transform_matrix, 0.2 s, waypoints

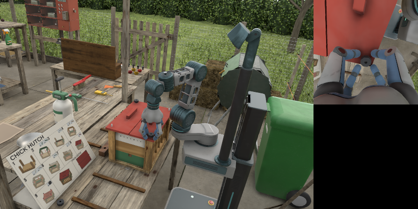R 324 276 258, 0 0 -100, -87 50 0, 47, tips 0 -33 157, 33 0 157, 0 33 158, -34 0 158. Base. Camera 6 1245 950, 26 -85 -45, -94 -33 8
matrix: -0.497 -0.868 -0.002 0.324 -0.868 0.497 -0.004 0.276 0.005 0.000 -1.000 0.258; gripper: 0.047; thumb: 0.000 -0.033 0.157; index: 0.033 0.000 0.157; middle: 0.000 0.033 0.158; ring: -0.034 0.000 0.158
base: 0.000 0.000 0.000

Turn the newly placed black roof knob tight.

matrix: -0.500 -0.866 0.000 0.324 -0.866 0.500 -0.003 0.276 0.003 -0.002 -1.000 0.259; gripper: 0.029; thumb: 0.000 -0.020 0.156; index: 0.020 0.000 0.156; middle: 0.000 0.026 0.156; ring: -0.019 0.000 0.155
